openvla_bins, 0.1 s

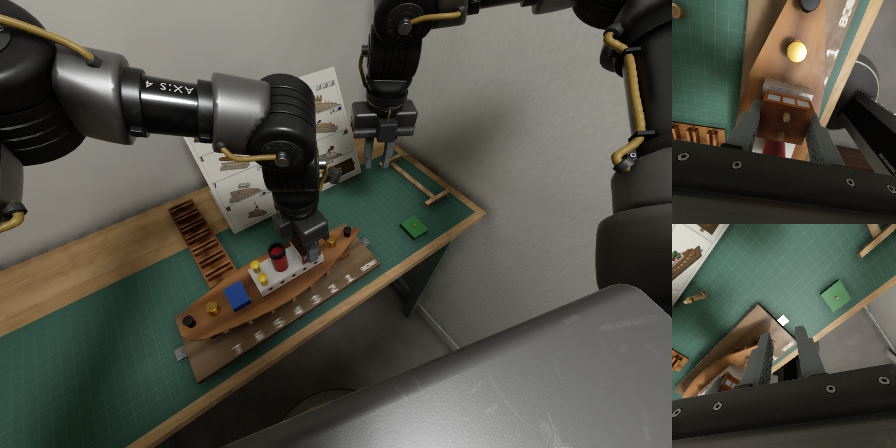R 85 -132 587, 0 62 79, 100 -7 5, 27. L -62 44 558, 0 61 80, 57 65 -50, 47. Base. Camera 599, 0 -61 -79

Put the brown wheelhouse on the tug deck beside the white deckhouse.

128 128 128 128 128 128 61 128 128 128 128 128 128 87 128 128 128
